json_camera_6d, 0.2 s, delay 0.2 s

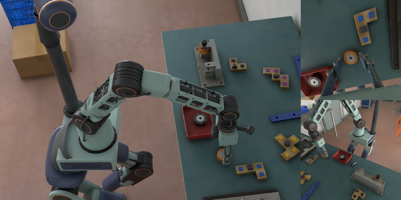R 274 194 1834, 7 60 80, 9 79 -60, 61. Base. Camera 2455, -7 -60 -80
{"arm": {"position": [0.274, 0.194, 1.834], "rotation": [0.993, -0.117, 0.001, 0.094, 0.795, -0.600], "gripper": 0.061}, "base": [0.000, 0.000, 0.000]}

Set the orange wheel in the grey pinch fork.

{"arm": {"position": [0.275, 0.200, 1.843], "rotation": [0.993, -0.115, 0.003, 0.094, 0.794, -0.601], "gripper": 0.061}, "base": [0.000, 0.000, 0.000]}
